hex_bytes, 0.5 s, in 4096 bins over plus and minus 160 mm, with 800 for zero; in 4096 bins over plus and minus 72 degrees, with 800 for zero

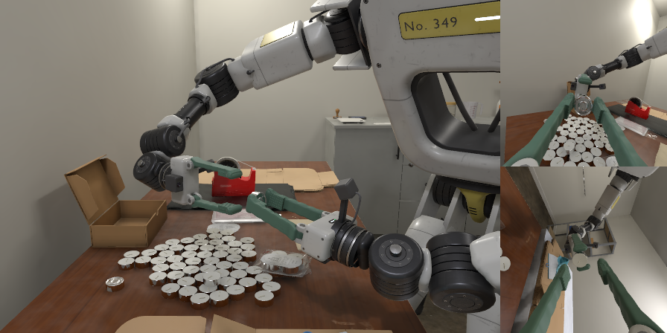R -38 221 725, 75 0 -66, 2 -100 3, 54. L 21 226 674, -74 -18 65, 66 3 75, 36. Camera 439, 0 23 97, 100 1 0

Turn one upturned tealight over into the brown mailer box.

805800A4F80080080091183E7F580C7F7858807C0D
